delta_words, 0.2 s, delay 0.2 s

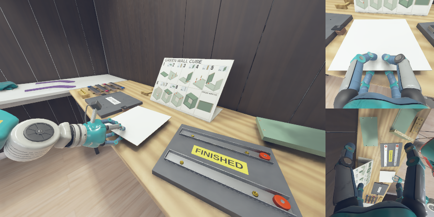R 379 -239 249, 0 100 0, -97 0 -26, 126, tips 0 -73 123, 72 0 123, 0 72 123, -72 0 123. L -162 259 334, 49 46 74, 77 -62 -13, 19, tips 0 16 123, 17 0 123, 0 -16 123, -16 0 124. Base. Head -15 26. Camera 290, 0 45 90, 100 0 0

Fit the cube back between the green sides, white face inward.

R right 0i500500500m500500500r500500500 L right 0 close 19t500492500i493500500m500509499r510500499 B500500500
